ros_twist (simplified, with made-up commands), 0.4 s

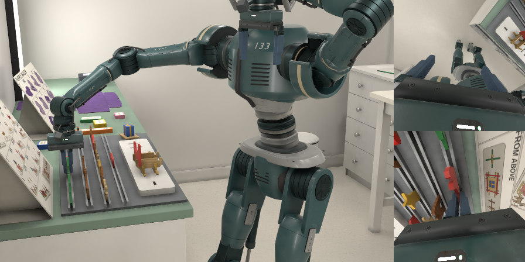R 533 -403 38, 0 1 -100, 91 -41 -1, 6. L 237 166 431, 0 0 -100, 0 -100 0, 110. Base. Camera 1205 1122 620, -60 -75 -27, -78 62 -1

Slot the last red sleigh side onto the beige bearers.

right_twist: {linear: {x: -0.001, y: 0.001, z: 0.041}, angular: {x: 0.00, y: 0.00, z: 0.00}}
right_gripper: {position: 0.000}
left_twist: {linear: {x: 0.000, y: 0.000, z: 0.000}, angular: {x: 0.00, y: 0.00, z: 0.00}}
left_gripper: {position: 0.110}
cmd_vel: {linear: {x: 0.000, y: 0.000}, angular: {z: 0.000}}
